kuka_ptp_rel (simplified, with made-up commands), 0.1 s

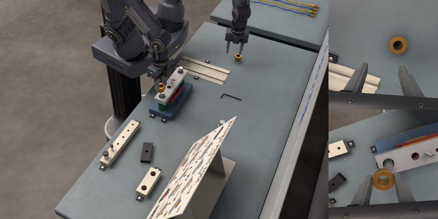R joints -3 12 -9 129 -29 41 18, 327 -260 187, 0 -1 -100, 4 100 -1, 37. L joints 15 37 5 116 -47 32 -34, 398 258 82, 0 -1 -100, 90 43 0, 54. Torso joints 585. Base. Camera 975 -1068 1165, -42 53 -74, 79 61 0

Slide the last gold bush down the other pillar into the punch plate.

R: PTP_REL {A1 -0.49, A2 0.14, A3 0.21, A4 0.31, A5 -0.18, A6 -0.16, A7 0.94}
R: GRIP(0.4)
L: PTP_REL {A1 1.75, A2 0.46, A3 0.10, A4 -1.42, A5 0.56, A6 0.49, A7 -2.08}
